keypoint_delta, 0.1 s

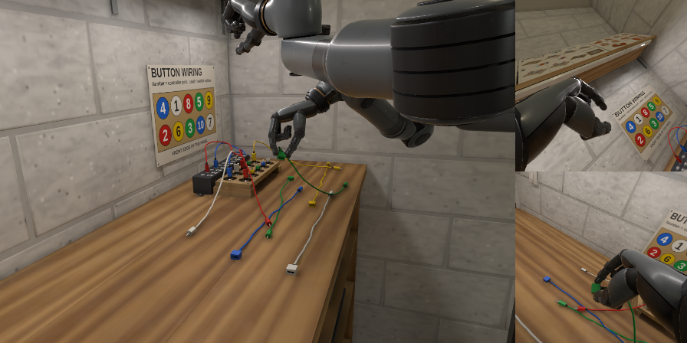R 53 183 844, -22 93 -30, -97 -18 15, 4, tips 14 32 123, 25 60 125, 6 45 63, -14 43 57. L -40 -64 817, -45 57 68, 32 82 -48, 12, tips 16 -27 124, 25 -66 125, 6 -44 75, -13 -40 67. Base. Camera 1226, -1 27 96, 100 2 0

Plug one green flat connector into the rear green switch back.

R493483539493507538502507530t503510498i499490497m500500500r500500500 L500500500502504499499496503i500500500m500500501r500500500 B500500500
